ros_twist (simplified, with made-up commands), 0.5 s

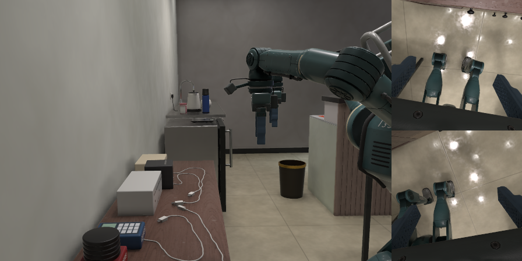R 380 -324 1102, 0 0 -100, 0 -100 0, 110. L 449 70 1112, 0 0 -100, 0 -100 0, 110. Base. Camera 495 1010 1269, 14 -98 -15, -99 -14 -2

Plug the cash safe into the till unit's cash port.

right_twist: {linear: {x: 0.000, y: 0.000, z: 0.000}, angular: {x: 0.00, y: 0.00, z: 0.00}}
right_gripper: {position: 0.110}
left_twist: {linear: {x: 0.000, y: 0.000, z: 0.000}, angular: {x: 0.00, y: 0.00, z: 0.00}}
left_gripper: {position: 0.110}
cmd_vel: {linear: {x: 0.052, y: -0.077}, angular: {z: 0.025}}
